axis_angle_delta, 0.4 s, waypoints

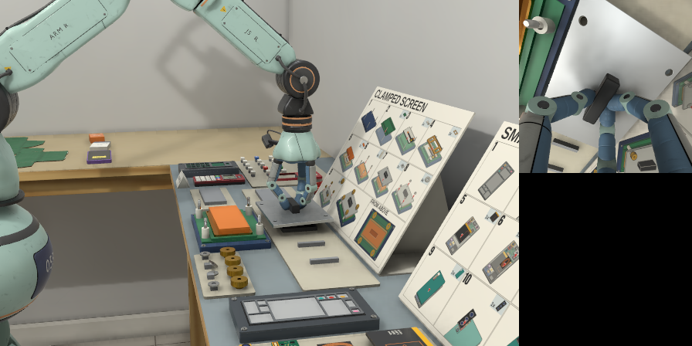R 556 9 49, 0 0 -100, 100 -1 0, 9, tips 0 -21 146, 8 5 143, -4 5 145. Base. Camera 250 -1191 410, 18 95 -24, 98 -19 -1

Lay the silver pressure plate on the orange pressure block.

position: -3.5 -0.5 5.5; rotation: 0.35 0.60 -0.72 0.7; gripper: 0.0; thumb: 0.0 1.7 -0.8; index: -0.8 -1.0 -0.6; middle: 1.0 -1.5 -1.0
base: 0.0 0.0 0.0
